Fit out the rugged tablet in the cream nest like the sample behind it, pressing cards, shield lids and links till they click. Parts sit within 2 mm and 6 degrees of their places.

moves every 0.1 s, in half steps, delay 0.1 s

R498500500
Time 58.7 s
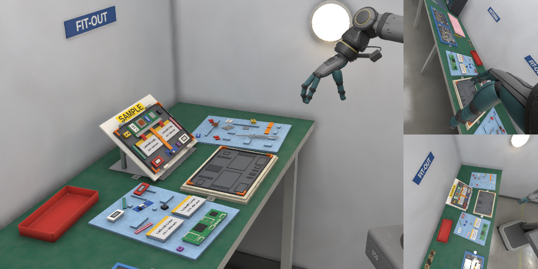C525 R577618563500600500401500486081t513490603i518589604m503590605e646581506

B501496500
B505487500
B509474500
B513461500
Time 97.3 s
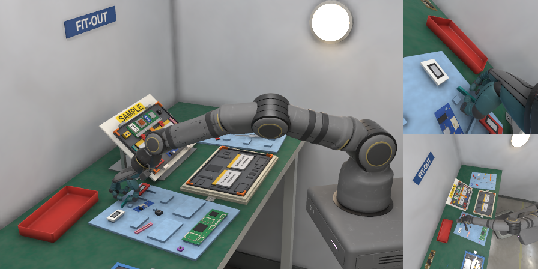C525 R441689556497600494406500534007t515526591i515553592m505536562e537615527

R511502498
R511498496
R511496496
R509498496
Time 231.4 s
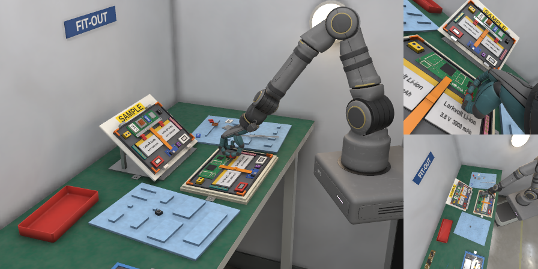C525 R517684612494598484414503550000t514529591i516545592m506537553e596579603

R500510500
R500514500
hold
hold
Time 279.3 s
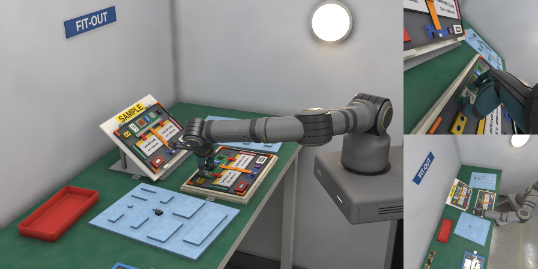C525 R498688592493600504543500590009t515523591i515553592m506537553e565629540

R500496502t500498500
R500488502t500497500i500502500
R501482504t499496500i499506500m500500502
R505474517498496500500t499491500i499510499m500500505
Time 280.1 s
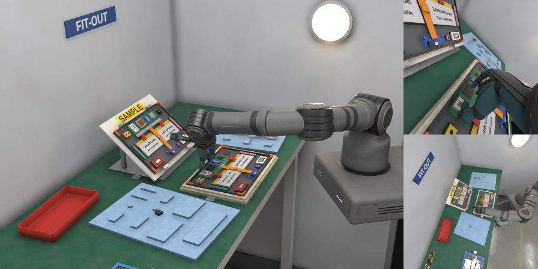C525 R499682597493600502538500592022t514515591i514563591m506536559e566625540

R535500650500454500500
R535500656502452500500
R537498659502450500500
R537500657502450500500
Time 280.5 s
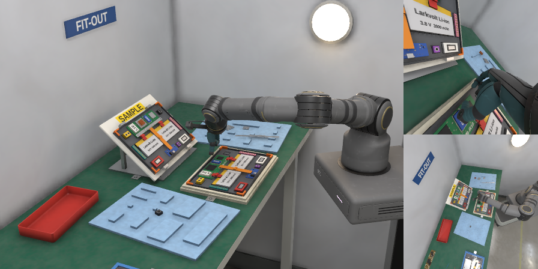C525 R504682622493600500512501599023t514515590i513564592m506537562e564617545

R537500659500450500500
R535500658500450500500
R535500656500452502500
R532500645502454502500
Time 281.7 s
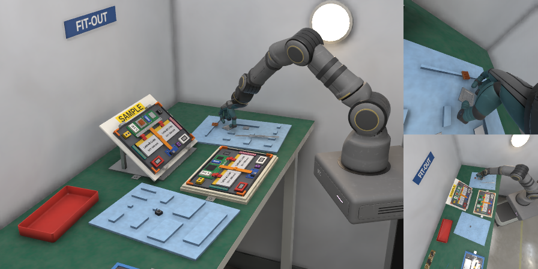C525 R519688682494600496449500586023t514515590i513564592m506537562e571596609

R500502502
hold
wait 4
R498500498
hold
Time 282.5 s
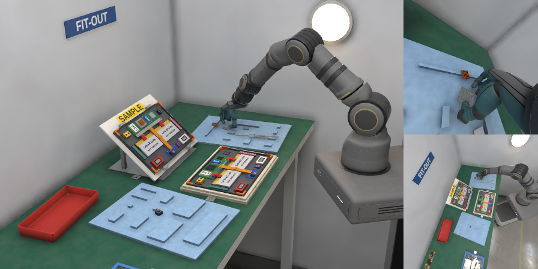C525 R519688683494600496448500586023t514515590i513564592m506537562e571596609

hold
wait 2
R500502500500498500500
R502506500
R502510500
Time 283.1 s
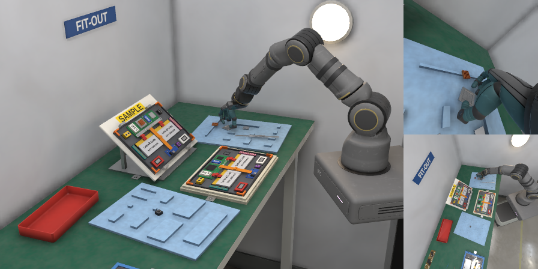C525 R518689683494600496448500586023t514515590i513564592m506537562e571596609

R500512500
R500510500
R498506500
hold
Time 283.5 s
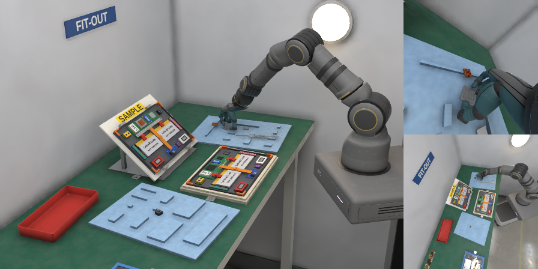C525 R519690683494600496448500585023t514515590i513564592m506537562e571597611

hold
Rt500503500i500496500
Rt500504500i501495500
Rt500504500i501495500
Rt500503500i500495500
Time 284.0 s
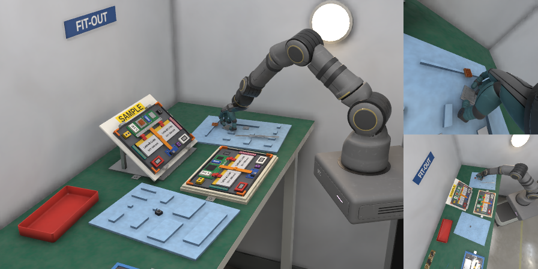C525 R519691683494600496448500585018t514518590i514560592m506537562e571597611

Rt500503500i500495500
Rt500499500i500499499
Rt500501499i500497498m500500499
Rt500502499i501497498m500500497
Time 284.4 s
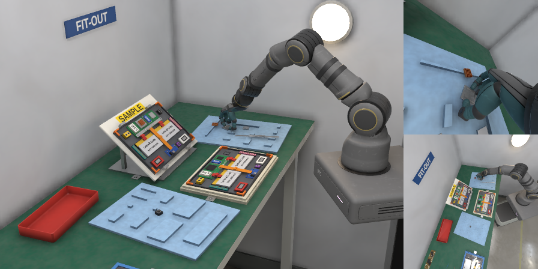C525 R519691683494600496448500585016t514518590i514558592m506537562e571597611

R500498500t501504499i501496499
R500488500i501495499m500500497
R499478496t500504499i501494498m500500497
R495468483500498500500t500505499i501494498
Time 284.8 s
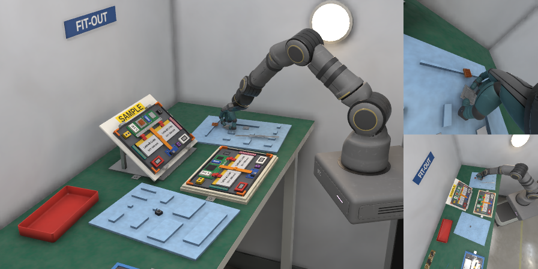C525 R519690683494600496448500585015t515519590i514558592m506537558e571597611

R493462464500494500500i501494498m500500497
R485462432500486500500
R479466402500480500500
R474480378500474500500t499505498m500500498
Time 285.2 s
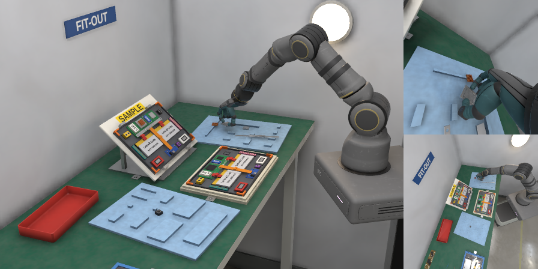C525 R517683675494600496443500582015t515519591i515557592m506537555e573592606

R472492366500472498500
R471498361500472498500
R472500359500472500500m500501499
R472500359498472500500
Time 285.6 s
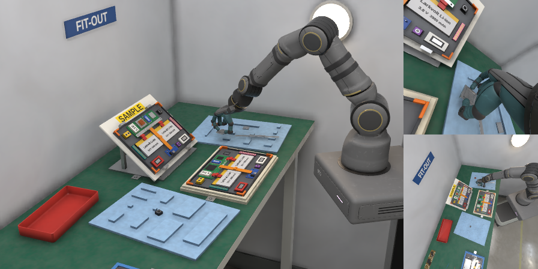C525 R512682651495600496430500572015t514520591i515558592m506537554e578585596

R472500359498472500500
R471500361498472500500
R471500363500472500500
R473500372500474500500
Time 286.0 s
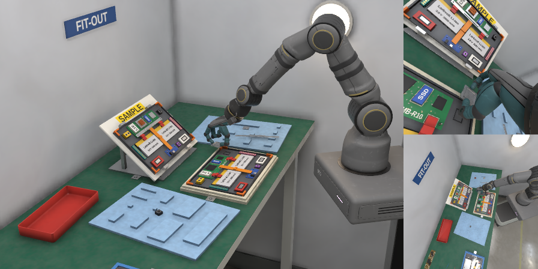C525 R506682623496600495418500557016t514520591i515558592m506538553e581581585

R477500385500476500500
R480506408498480500500
R485514432498486500500
R489518455498490500500
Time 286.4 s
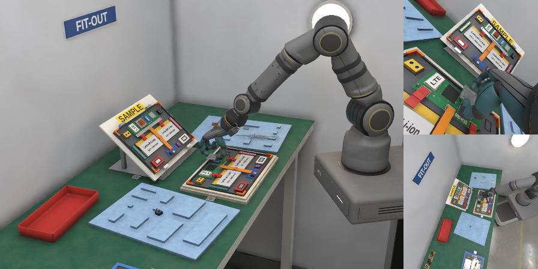C525 R503682606497600494411500546016t514520591i515558592m506538553e581581579

R494518470
R495512485500496500500
R498508491
R498504498
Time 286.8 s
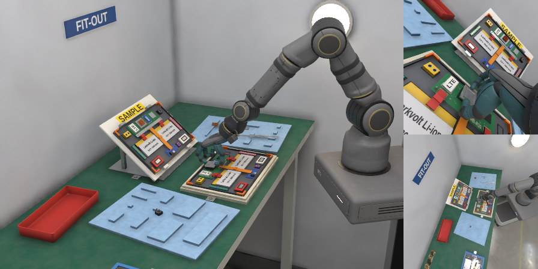C525 R502685600497600494410500543016t514520591i515558592m506538553e580582578

hold
hold
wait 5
R500500502500502500500
R500500500500508500500
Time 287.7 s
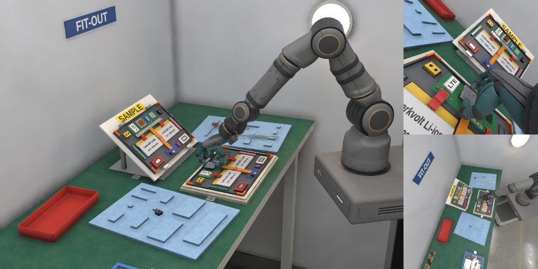C525 R502686600497600494410500543016t514520591i515558592m506538553e579582578

R500500500500514500500
R500500500500514500500
R500500500500510500500
R498504502500506500500
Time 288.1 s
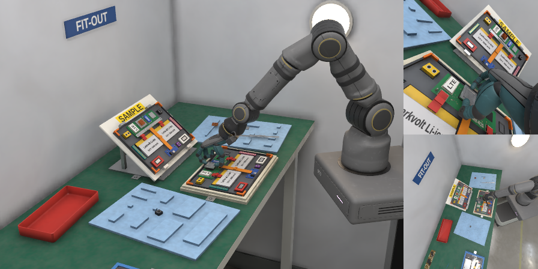C525 R502686600497600494413500548016t514520591i515558592m506538553e579583574

R498510500
R500514500
R500512500
R500504502
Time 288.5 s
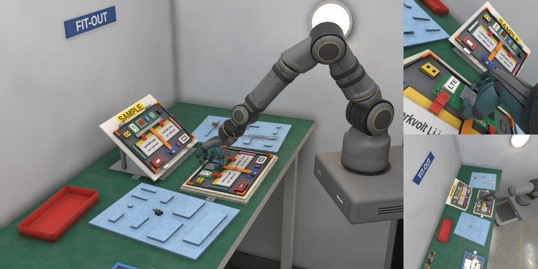C525 R502687600497600494414500551015t514520591i515558592m506538553e578584572

hold
hold
R500508500
R500512500t500510496i501489496m500500501
R500518500t501516493i502483492
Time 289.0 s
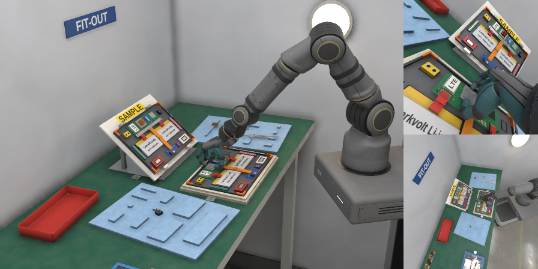C525 R502688600496600494414500551016t514520591i515558592m506538553e578584573

R500524502t502520491i504480490
R500530502t502520492
R500534502i504480490m500500499
R500534502
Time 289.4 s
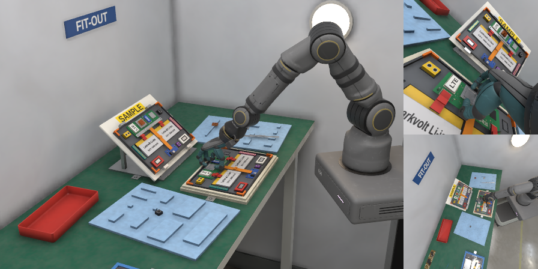C525 R502688600495600494414499551016t514519590i514558591m506538554e577584574

hold
R498524502
R498514500
R498506500
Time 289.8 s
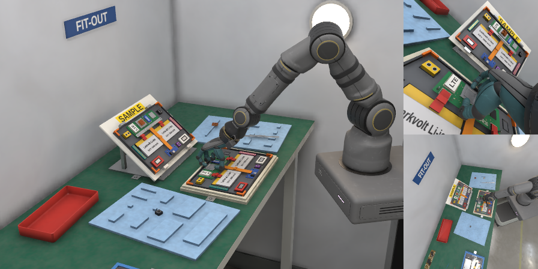C525 R502688600496600494414499551016t515519589i516558590m506538553e577585574

R498500500
R498498500
hold
hold
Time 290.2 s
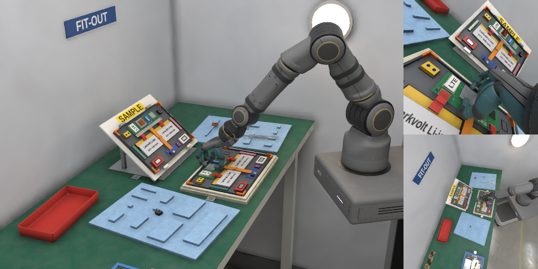C525 R502688600497600494414500551016t515519591i515557592m506538553e578585573

hold
Rt501516493i502485492
R500500500t500506498i500494498
Rt500499500i500501500
R498496500t500498500
R500490500t500497500i500502500
R500482502t500496500i500505500m500500501
